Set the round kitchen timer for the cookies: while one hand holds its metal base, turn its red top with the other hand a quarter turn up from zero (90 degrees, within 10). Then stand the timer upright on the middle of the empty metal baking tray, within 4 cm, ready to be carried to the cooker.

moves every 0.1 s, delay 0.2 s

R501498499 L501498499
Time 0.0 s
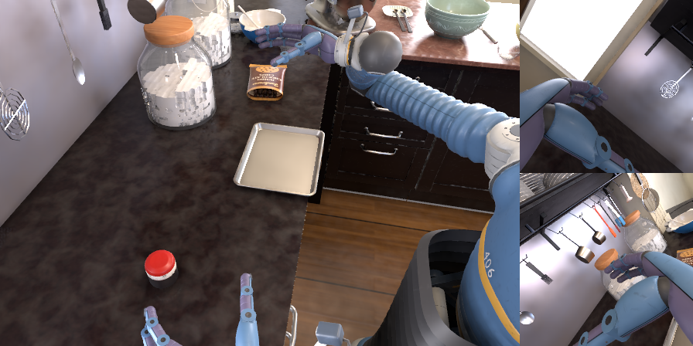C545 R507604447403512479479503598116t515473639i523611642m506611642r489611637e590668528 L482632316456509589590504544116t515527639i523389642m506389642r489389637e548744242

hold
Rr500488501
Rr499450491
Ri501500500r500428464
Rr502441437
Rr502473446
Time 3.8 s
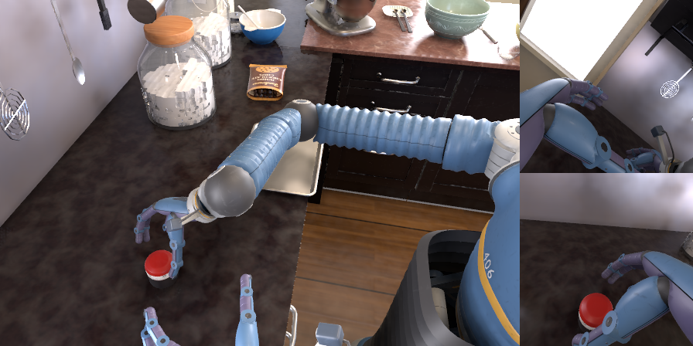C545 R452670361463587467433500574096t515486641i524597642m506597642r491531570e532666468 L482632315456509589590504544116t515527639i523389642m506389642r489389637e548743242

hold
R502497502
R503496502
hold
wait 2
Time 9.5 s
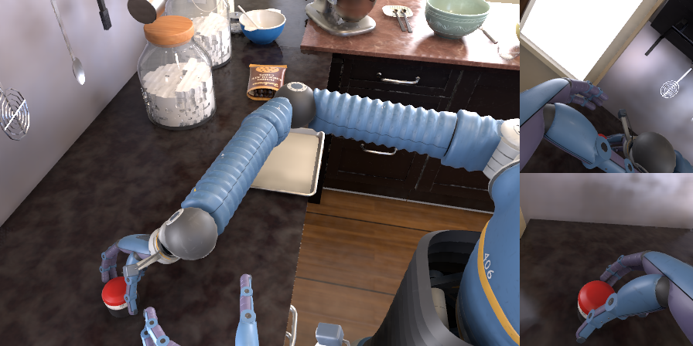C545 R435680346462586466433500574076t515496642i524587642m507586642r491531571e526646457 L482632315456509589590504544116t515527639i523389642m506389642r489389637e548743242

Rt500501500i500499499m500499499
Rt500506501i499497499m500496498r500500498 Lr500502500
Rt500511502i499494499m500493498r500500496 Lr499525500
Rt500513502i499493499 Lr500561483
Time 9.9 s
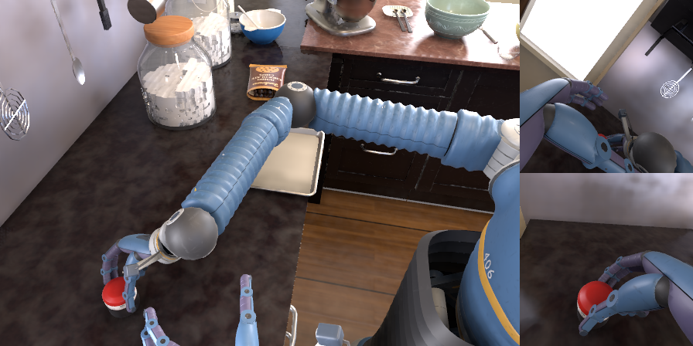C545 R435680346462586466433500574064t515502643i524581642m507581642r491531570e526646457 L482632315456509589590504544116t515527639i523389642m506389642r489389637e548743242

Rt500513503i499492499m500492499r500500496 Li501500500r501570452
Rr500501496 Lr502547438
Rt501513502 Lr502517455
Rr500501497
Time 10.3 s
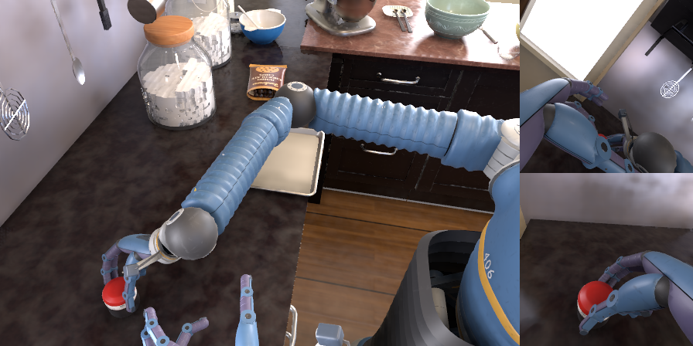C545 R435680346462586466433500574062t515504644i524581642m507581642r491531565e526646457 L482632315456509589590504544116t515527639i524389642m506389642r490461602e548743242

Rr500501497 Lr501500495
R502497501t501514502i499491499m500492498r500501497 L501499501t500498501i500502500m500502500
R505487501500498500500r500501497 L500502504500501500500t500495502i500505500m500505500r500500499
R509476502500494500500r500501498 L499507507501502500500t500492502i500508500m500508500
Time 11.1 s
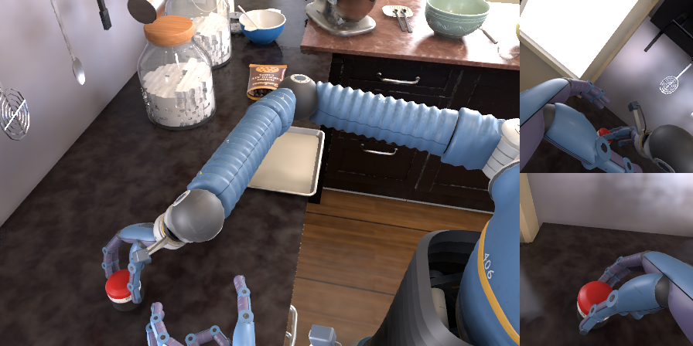C545 R440672346467586461423500564062t515504644i524581642m506580642r491535558e528643461 L482636318459508591591503541102t515517641i524400642m506400642r491469571e551746244

R535481503499472500500e516502531 L507521510502505500500t500499500i500501500
R536484502500472500500 L509521508503506500500t500496501i500504500m500504500r500500499
R538484502499472500500 L510521508503506501500t499500500i500501500m500501500r500499500
R539486502499472500500 L511520508503506500500t500498500i500501500m500501500r500499500
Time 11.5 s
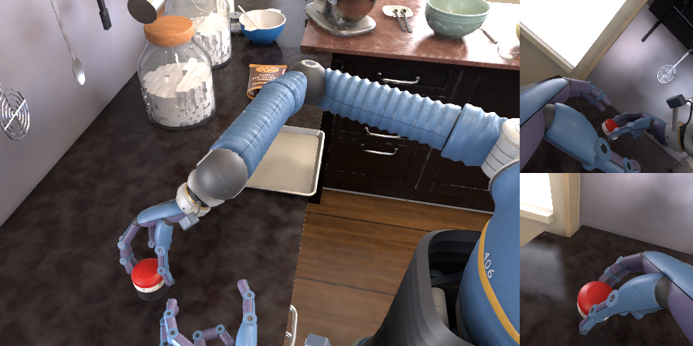C545 R454663347484586451405500531062t515504644i524581642m506580642r491536558e534641475 L484646323465505594594502535094t515514642i524404642m506404642r491469570e560754247

R539487503499472500500e514507522 L512519509502507500500t500500499i500499500m500499500r500500501
R539488503500472500500 L513519508502507500500
R540489502500473499500 L513519509503507500500
R540490501500473499500 L514518510503507500500
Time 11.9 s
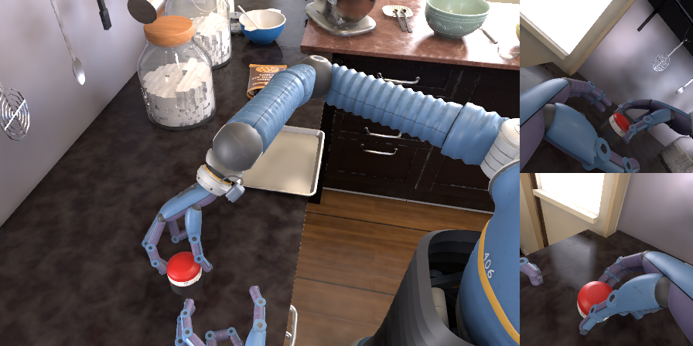C545 R471658348504586449400499492062t515504644i524581642m506580642r491536558e541643486 L488654326474502597597501526091t515511641i524406642m506406642r491468571e572761248

R537491501499475499500 L513516513503508500500
R531493501499479499500 L512514514503508500500
R525494501499484500500e503508504 L508510516503507500500
R518494500500488500500 L505505518502505500500t500500502i500501500m500501500
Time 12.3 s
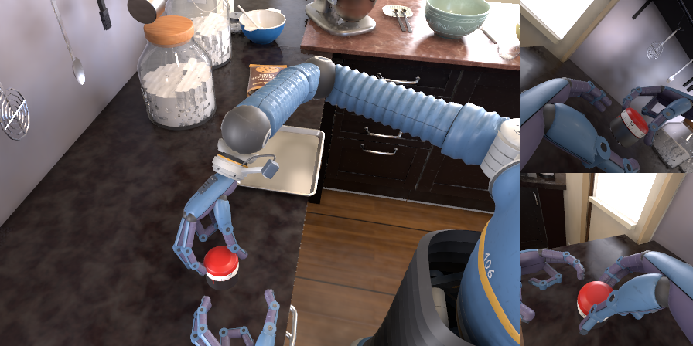C545 R485655348520586453408500461062t515504644i524581642m506580642r491536558e544646491 L493661330483498599599500517091t515512641i524405642m506405642r491468571e584766248

R511496501 L502500522501503500500t500499503
R504499501500498499500 L499498525t500494501i500503500m500503500r500500498
L498497526t500500501i500501500m500501500r500500499
L499497523t500498498i500504500m500504500
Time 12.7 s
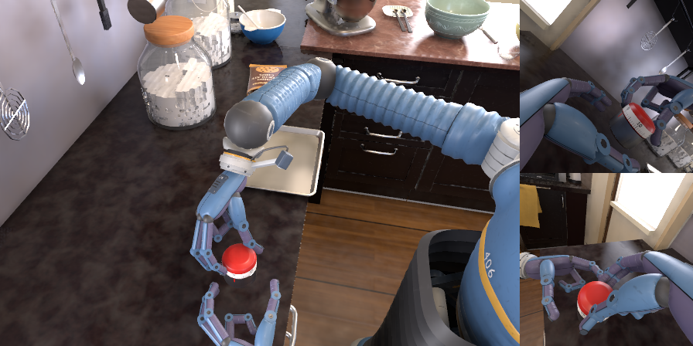C545 R494654349528586457416500445062t515504644i524581642m506580642r491536558e545648492 L495664339491494599600500509090t515512643i524406642m506406642r491468571e586768251

R502497500 L501497518t500495498i500507500m500507500r500500501
Rt500513502 L502497512t500488499i500510500m500510500
L502498506t500489501i500510500m500510500
Lt500502499i500510500m500510500
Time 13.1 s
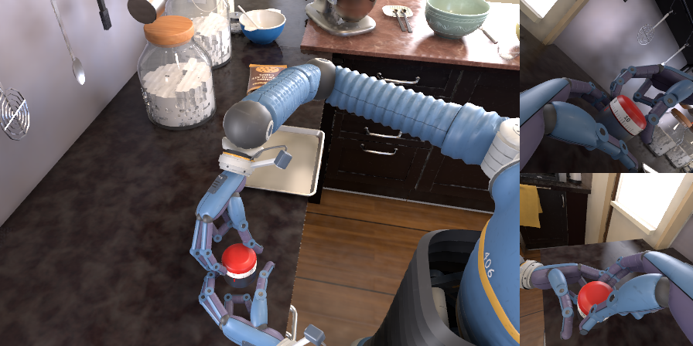C545 R493654349528586457416500445062t515504644i524581642m506580642r491536558e545648492 L495664347491495599600500509083t515509642i524411642m506411642r491468570e582769259

L501498501t501493502i499503500m500503499r500500499
L501498501t500480504i499508499m500508498r500500496
Lt501466505i499512498m500512497
Rt501522503i499489498m500489498r500500501 Li499515497m500515496r500500496
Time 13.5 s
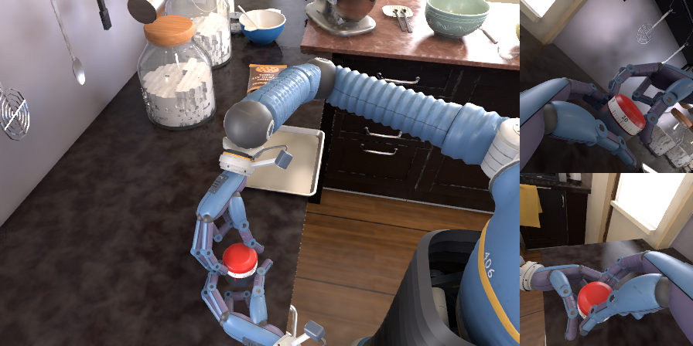C545 R493654349528586457416500445062t514503643i523580642m506580642r491536558e545648492 L495664348491495599600500509071t515504642i524418643m506418642r491468570e581769261

R502498500499501500500t502530502i499485497m500485496 Li498516497r500499496
R502498500499505500500t502531502i499484497 Lm500516495
R503498500500510500500m500484496r500500499 Lr500499497
R504498501500517501500 Lt502475502r500499497
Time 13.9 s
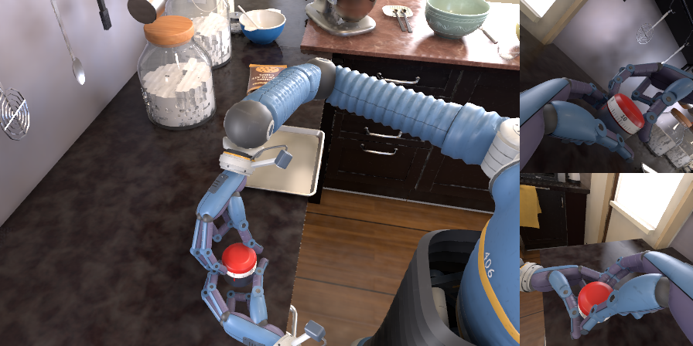C545 R493654349528586456415500447060t514505644i524580642m506580642r491536558e545648492 L495664348491495599600500509065t514497645i524417642m506417642r491468564e581769261

R505498501500525501500t504530502 L501498501
R505498501500530500500 Lr500499497
R505498500500532500500
R505498499500532501500 Lm500516496r500499498
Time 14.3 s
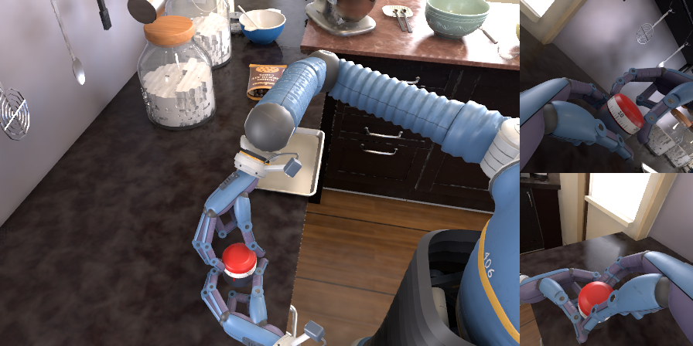C545 R494654349515586451404500471060t513505644i524580643m506580642r491535557e547644494 L495664348491495599600500509065t514497645i523417642m506417642r491466561e581769261

R505498499500532501500e492479486 Lr499498498
R505498499500532500500e489477481
R505498499501532500500t505529502
R505498498501532500500
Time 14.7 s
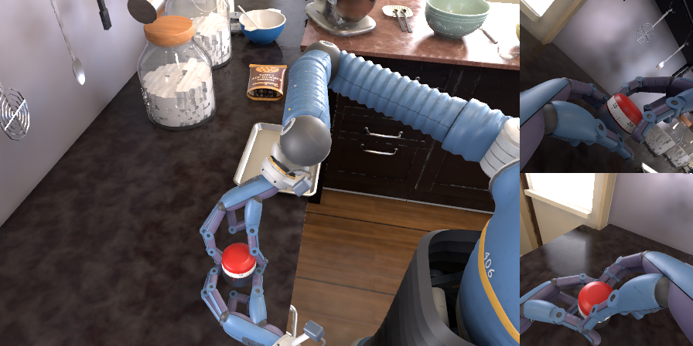C545 R494654348492585449401500516060t513505644i524580643m506580642r491535557e545636492 L495664348491495599600500509065t515497645i523417642m506417642r491464558e581769261

R504498498501532500500
R504498497500532500500e481481462
R504498497500532500500e485470460 Lt500476501i499517497
R504498497501530500500e492455463
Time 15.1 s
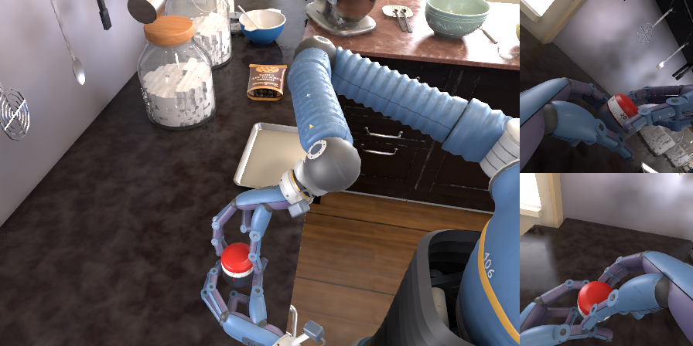C545 R494654348471586457417501556060t514505644i524580643m507580642r491535557e539627480 L495664348491495599600500509065t515497645i523417642m506417642r490464557e581769261

R503497498501525500500e497455466
R502497500501517500500e500467476
R501498501501509500500t505529502i497483496m499484496
R501498502500503500500
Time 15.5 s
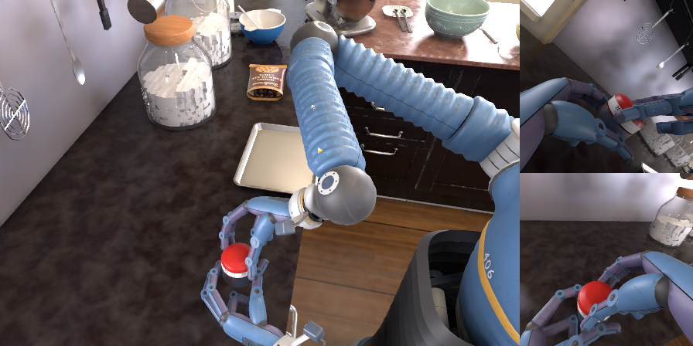C545 R494654347457586471444500583060t514505644i524580643m507580642r491535557e536611466 L495664348491495599600500509066t514498644i523417643m506417643r490464557e581769261

hold
hold
hold
hold
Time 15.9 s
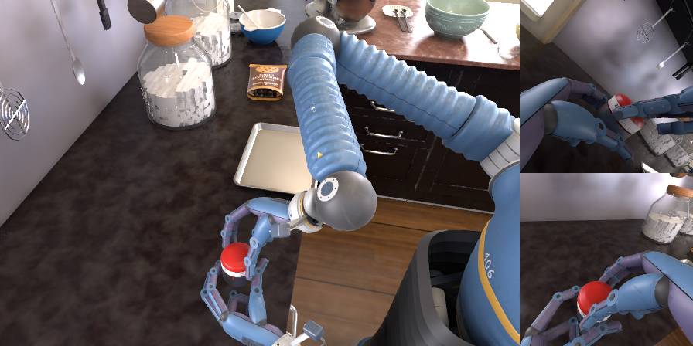C545 R494654348456586473448500585060t515505644i523580642m506580642r491535557e536608463 L495664349491495599600500509066t515498644i523417643m506416643r490464557e581769261

hold
R501497501 Lt500476502i499517497
hold
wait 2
Rt503524502i499486497m500487497 Lt500488502i500508499m500508498
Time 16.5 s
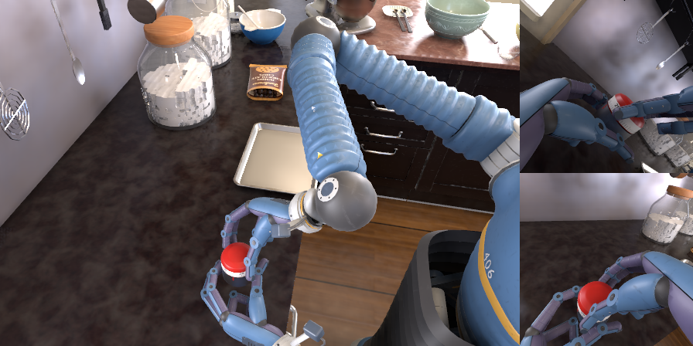C545 R494654348456586473448500585060t515505644i523580642m506580642r491535557e536607463 L495664348491495599600500509068t515499644i524416643m506416643r490464557e580769261

Rt502520503i499488498m500489498 Lt500499500i499500500m500501500
Rt502518502i499489498m500490498 Lt500501500i500499500m500499500
Rt502516502
Rt502514502i499490498m501491498 L502498497
Rt502514502 L502499491t499500500i500499500m500499500
Rt501514502m500492498 L503499482t500504499i500496500m500496500
Rt501513502i499491499 L503499475t500509498i500492499m500491499r500502505
R503499505m500493499e503497504 L504498472t500510500i500490499m500490499r501504508
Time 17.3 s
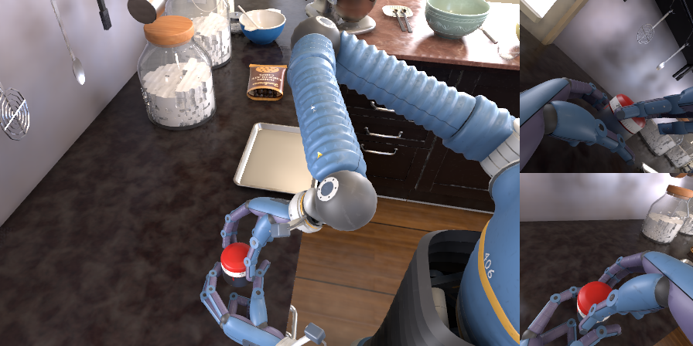C545 R494654348456586473448500585061t516504643i523580642m506580643r491535557e536607463 L495664347491495599600500509071t515500644i524414643m506414643r490464557e581769259

R505499513e511485511 L504498473500501500500t500508500i500492500m500492500r501503509
R507499526t500512502e518484523 L504496482500502500500t501502500m500496500r501501507
R510499538500499500500e522493536 L503494495500503500500t500505498r500501505
R512502550e525506547 L502495503
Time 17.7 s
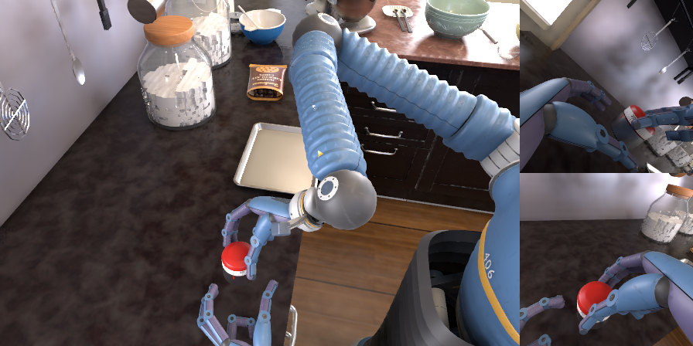C545 R495655350456586473448500585062t516504643i523581643m506580643r491535557e538605465 L496664335491495599600500509092t515510643i524403642m506403642r491468565e586767249

R514502556500499500500e530510554 L501495504500501501500
R515503559500499500500e535513556
R515502559500498500500e541514557
R515502559e545515556
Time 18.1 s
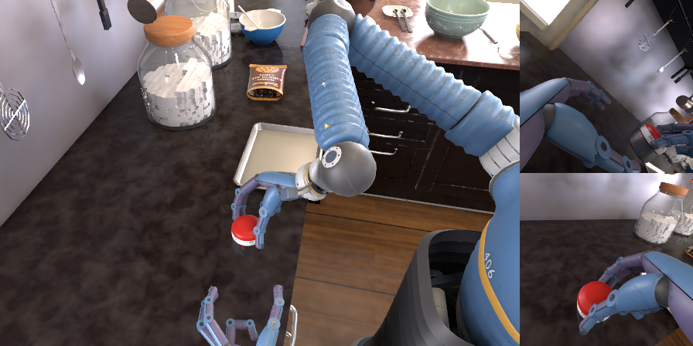C545 R499656368456586473447500585062t515504643i523580643m506580643r491535557e549604483 L497663334494495600600500506097t515514642i524402642m506402642r491469570e585766246

R515502559500499500500e548518553
R515502559501499500500e552520553
R515503560501498500500e557522550
R515504559e560522547 L501499500
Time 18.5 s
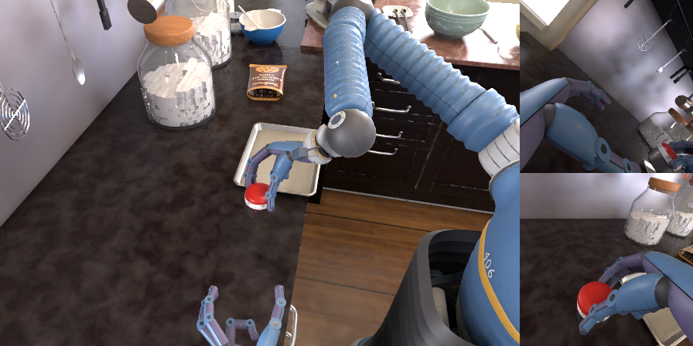C545 R504657393457586471445500584062t515504643i523580643m506580643r491535557e567610507 L497662334494494600600500506098t515515641i524402642m506402642r491469570e585766246

R515505558500498500500
R515507558
R514510558500498500500 L501499500
R513512557
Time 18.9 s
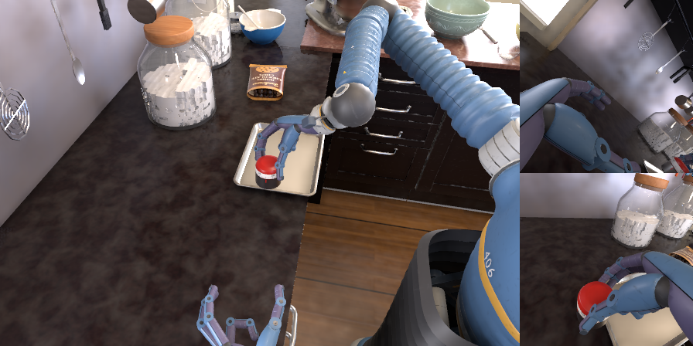C545 R510660417457586471443500582062t515504643i523580643m506580643r491535557e592619527 L497662335494495600600501506098t515515641i524402642m506402642r491469570e586765246

R514515556500498500500
R513519549
R511522540
R507522527
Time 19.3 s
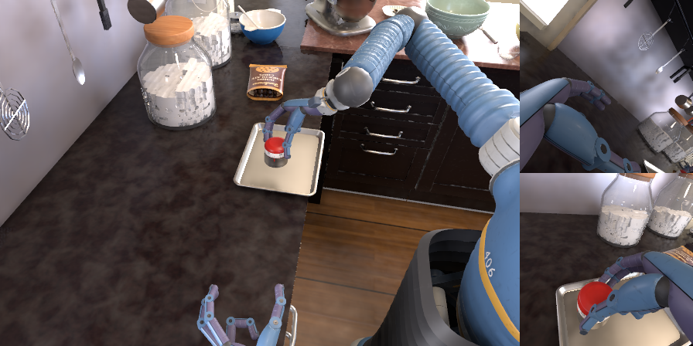C545 R515666441458586469441500580062t515504643i523580643m506580643r491535557e620633540 L497662335494495600600500506098t515515641i524402642m506402642r491469570e586765246

R504520516
R502515507
R502510502 L501499498
R501505499500499500500t500506501i500496499m500496499
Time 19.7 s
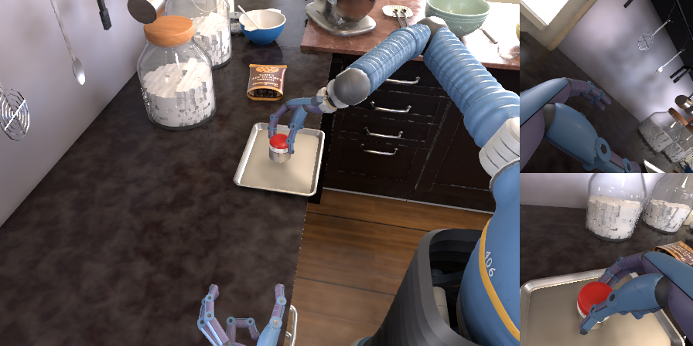C545 R518675454459586469440500580062t515504643i523580643m506580643r491535557e636641543 L497662335494495600600500506098t515515641i524402642m506402642r491469570e586765246

R501502499t499500500i500499500m500499500
R501500499t500499500i500501500m500501500
hold
Ri500501500m500501500 L500499500
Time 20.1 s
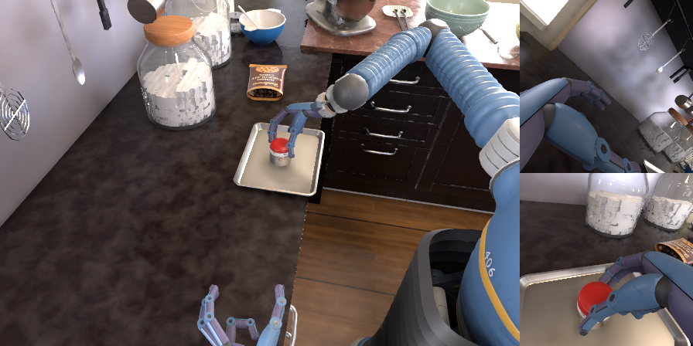C545 R518679455459586469439500580063t515502643i524581643m506580643r491535557e638642543 L497662335494495600600500506098t515515641i524402642m506402642r491469570e586765246

R500499499t500499500i500501500m500502500
Rt500496499i499505500m500506500r500500501
Rt500492498i500508499m500508499r500498506
Rt500488498i500510500m500509500r500496508 L501498498
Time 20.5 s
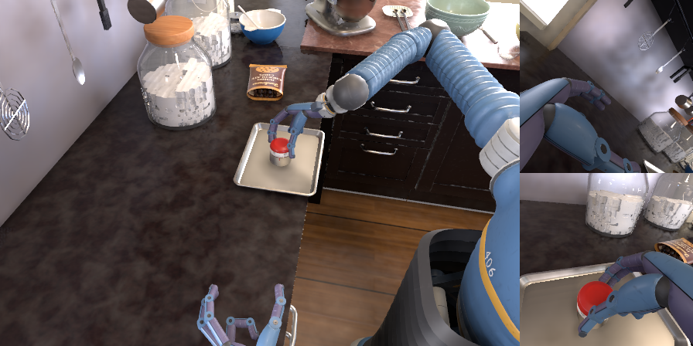C545 R518679455459586469439500580067t515500643i524583643m506583643r491535557e638642543 L497663335494495600600500506098t515515641i524402642m506402642r491469570e586765246

Rt499486500i500510500m500509500r500497508
R500498497t500490499i500508500m500508500r500499506 L502497497
Rt500498500r500500504 L502497497
Rt500498499r500500503
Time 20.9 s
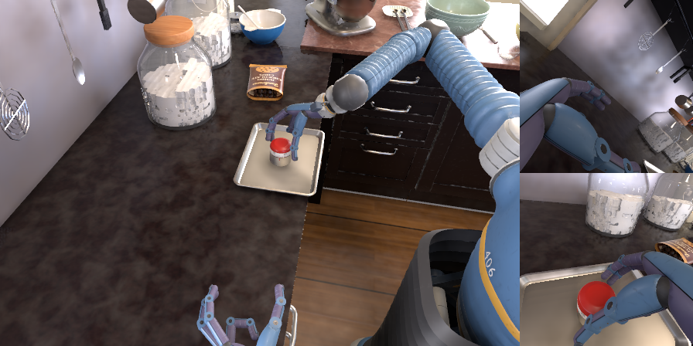C545 R518679455459586469439500580090t515489642i523594643m506593643r491532566e638643543 L497662335494495600600500506098t515515641i524402642m506402642r491469570e586765246

hold
hold
Rt500500499
R501495499
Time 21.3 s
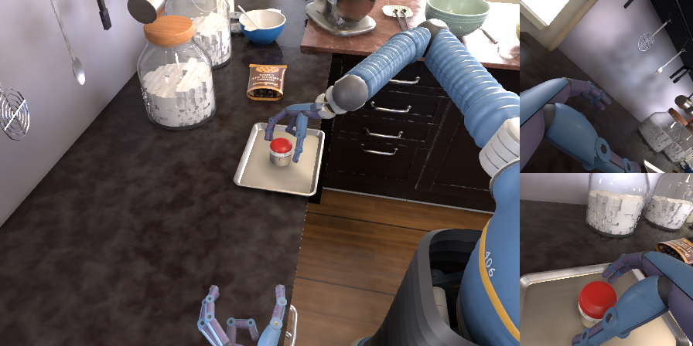C545 R518679455459586469439500580098t515484642i523598642m506598642r491532570e637642543 L497662334494495600600500506098t515515641i524402642m506402642r491469570e586765246

R501490499t500501500
R502482499e500493500 Le499500501
R503473500e501490499
R505465502
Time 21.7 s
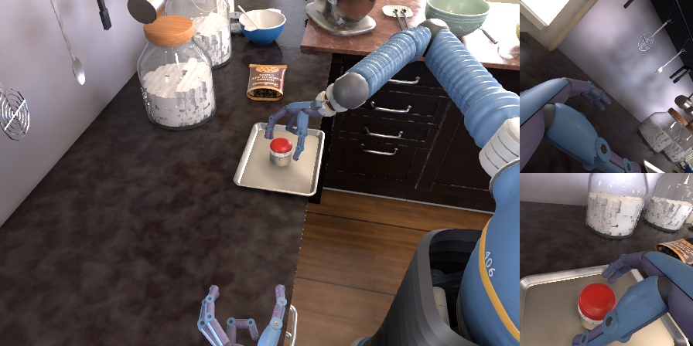C545 R518677455459586469440500580098t515485641i523598642m506598642r491532570e637642543 L497662334494495600600500506098t515515641i524402642m506402642r491469570e586765246

R508459505
R511459506
R511462506
R510470505
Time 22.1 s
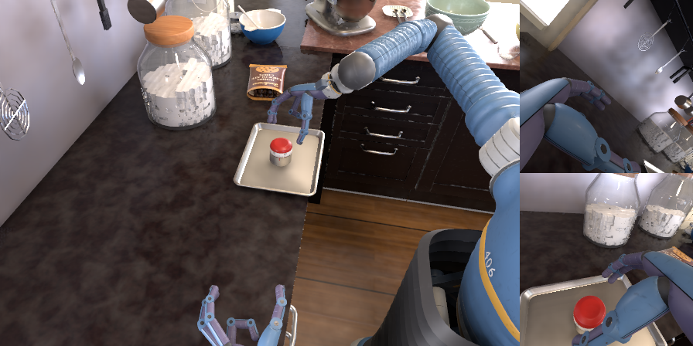C545 R520663457459586469440500580098t515485641i523598642m506598642r491532570e639638543 L497662334494495600600500506098t515515641i524402642m506402642r491469570e586765246

R508478504
R505486502
R503492501
hold
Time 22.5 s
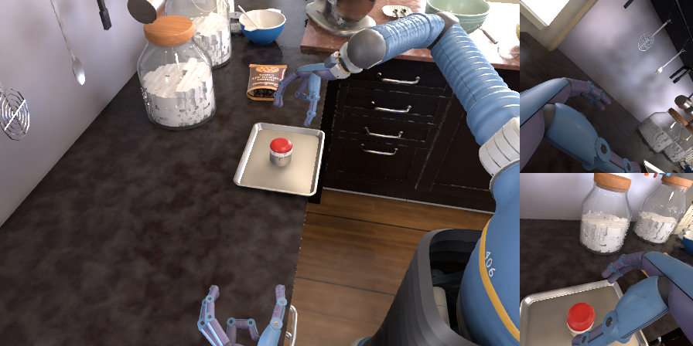C545 R524652459459586469439500580098t515485641i523598642m506598642r491532570e643637543 L497662334494495600600500506098t515515641i524402642m506402642r491469570e586765246

hold
hold
hold
hold
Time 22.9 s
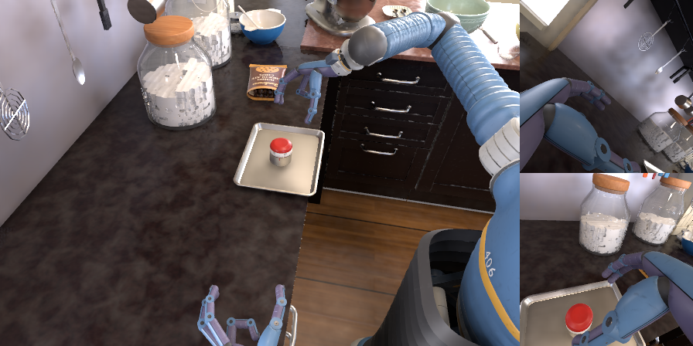C545 R524651460459586469440500580098t515485641i523598642m506598642r491532570e644637543 L497662334494495600600500506098t515515641i524402642m506402642r491469570e586765246

hold
hold
hold
hold
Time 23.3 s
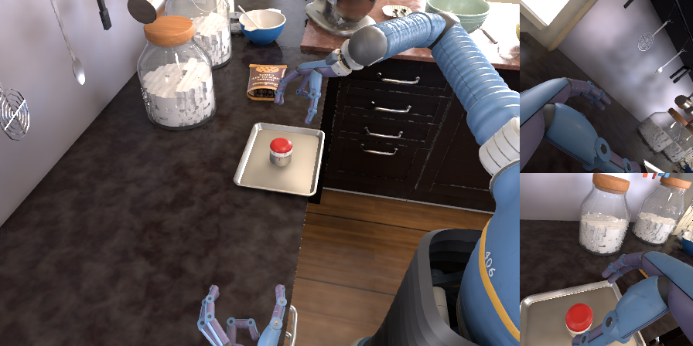C545 R524651460459586469440500580098t515485641i523598642m506598642r491532570e644637543 L497662334494495600600500506098t515515641i524402642m506402642r491469570e586765246

hold
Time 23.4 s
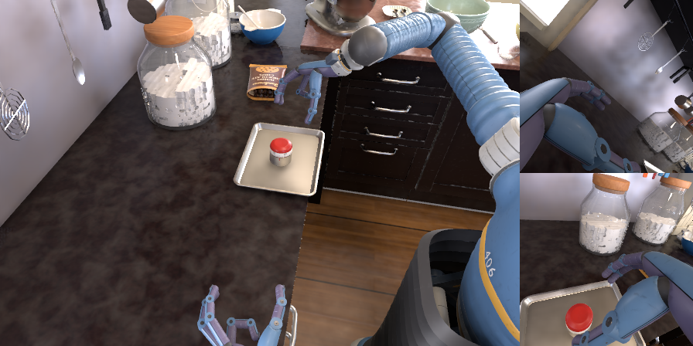C545 R524651460459586469439500580098t515485641i523598642m506598642r491532570e644637543 L497662334494495600600500506098t515515641i524402642m506402642r491469570e586765246

hold
hold
hold
hold
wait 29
done
